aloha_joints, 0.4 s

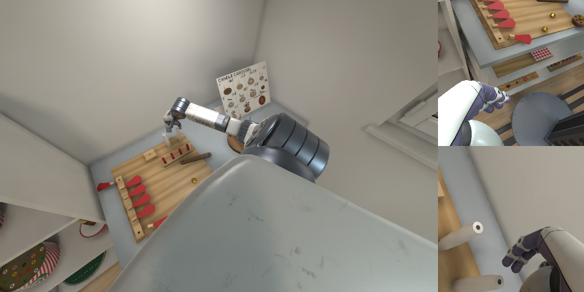R joints 19 41 -16 87 28 -59 1, 598 -416 906, 4 -26 -97, 99 15 0, 36, tips 15 22 125, 24 72 126, 7 72 126, -10 40 66, -21 39 60. L joints -57 39 48 133 95 -92 -11, 151 333 1006, -57 -37 -74, -79 49 37, 96, tips 15 12 123, 21 -106 124, 4 -106 125, -13 -107 122, -28 -104 102. Torso joints 820. Base. Head -58 55. Camera 88 -61 1521, 30 -49 -82, -85 -53 0
[-0.995, 0.679, 0.838, 2.316, 1.651, -1.601, -0.191, 1.00, 0.015, 0.012, 0.123, 0.021, -0.106, 0.124, 0.004, -0.106, 0.125, -0.013, -0.107, 0.122, -0.028, -0.104, 0.102, 0.330, 0.711, -0.288, 1.526, 0.490, -1.036, 0.009, 0.37, 0.015, 0.022, 0.125, 0.024, 0.072, 0.126, 0.007, 0.072, 0.126, -0.010, 0.040, 0.066, -0.021, 0.039, 0.060, 0.820, 0.000, 0.000, 0.000, -1.013, 0.958]

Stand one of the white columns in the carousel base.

[-0.995, 0.679, 0.838, 2.317, 1.651, -1.601, -0.191, 1.00, 0.015, 0.012, 0.123, 0.021, -0.106, 0.124, 0.004, -0.106, 0.125, -0.013, -0.107, 0.122, -0.028, -0.104, 0.102, 0.315, 0.681, -0.303, 1.464, 0.463, -0.965, 0.002, 0.37, 0.015, 0.022, 0.125, 0.024, 0.072, 0.126, 0.007, 0.073, 0.126, -0.010, 0.040, 0.066, -0.021, 0.039, 0.060, 0.820, 0.000, 0.000, 0.000, -1.011, 0.958]
